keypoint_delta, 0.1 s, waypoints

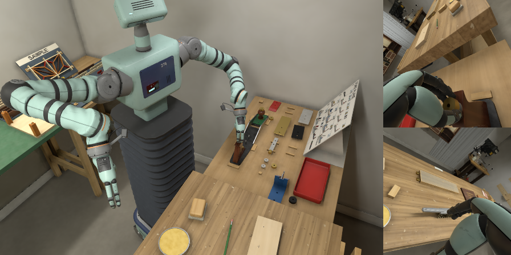R -252 661 532, 1 100 0, 28 0 -96, 81, tips 13 -10 103, 18 89 104, 3 90 105. L 186 941 1053, 0 100 1, -9 -1 100, 17, tips 14 -24 104, 20 -53 105, 5 -56 105. Base. Camera 1081, -3 63 77, 100 5 0

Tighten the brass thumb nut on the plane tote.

R500500500 L503499500517501479479500521t500484495i499507498m500509497 B500500500
